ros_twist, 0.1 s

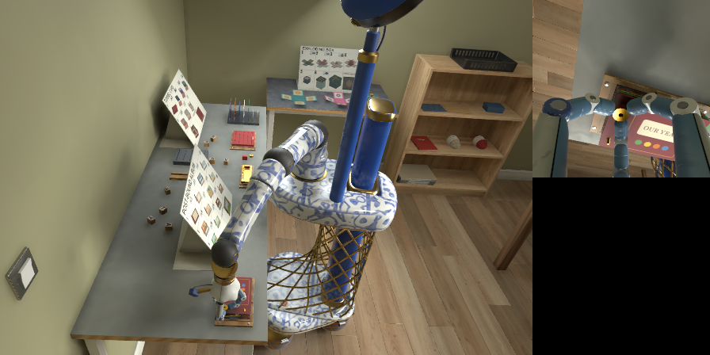R 247 605 38, 0 -1 -100, -3 -100 1, 18, tips 0 -17 132, 15 8 132, -15 8 132. Base. Camera 67 1292 1060, 10 -80 -59, -98 -17 7

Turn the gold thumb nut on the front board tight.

twist: {linear: {x: 0.000, y: 0.000, z: 0.000}, angular: {x: 0.00, y: 0.00, z: 0.00}}
gripper: {position: 0.029}
thumb: {thumb_x: 0.000, thumb_y: -0.046, thumb_z: -0.003}
index: {index_x: 0.043, index_y: 0.023, index_z: -0.002}
middle: {middle_x: -0.058, middle_y: 0.036, middle_z: 0.006}
cmd_vel: {linear: {x: 0.000, y: 0.000}, angular: {z: 0.00}}
